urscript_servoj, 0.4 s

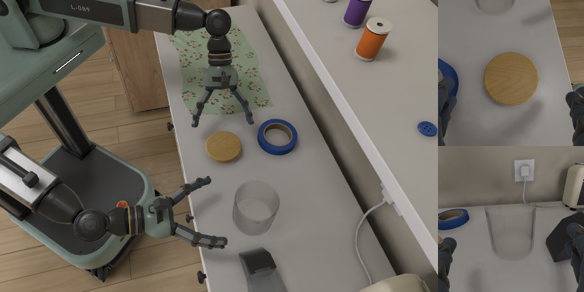R joints -2 68 85 97 -41 -20, 689 13 897, 71 68 -21, 69 -72 0, 126, tips 0 -75 146, 12 74 147, -12 74 147. L joints 23 84 67 33 -77 8, 577 253 885, 33 -43 -84, -80 -60 0, 126, tips 0 75 145, 12 -74 147, -12 -74 147. Torso joints 632. Camera 831 -211 1550, -28 48 -83, 86 51 1
servoj([-0.0386, 1.1797, 0.085, 1.6961, -0.7127, -0.3502]) # right
rq_move(0) # right
set_thumb([0.000, -0.075, 0.146]) # right
set_index([0.012, 0.074, 0.147]) # right
set_middle([-0.012, 0.074, 0.147]) # right
servoj([0.3991, 1.4663, 0.067, 0.5712, -1.3481, 0.1479]) # left
rq_move(0) # left
set_thumb([0.000, 0.075, 0.145]) # left
set_index([0.012, -0.074, 0.147]) # left
set_middle([-0.012, -0.074, 0.147]) # left
set_torso([0.632])

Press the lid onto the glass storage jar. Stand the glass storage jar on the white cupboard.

servoj([-0.0865, 1.1707, 0.116, 1.7333, -0.6704, -0.3742]) # right
servoj([0.3710, 1.4213, 0.074, 0.5755, -1.2949, 0.1467]) # left
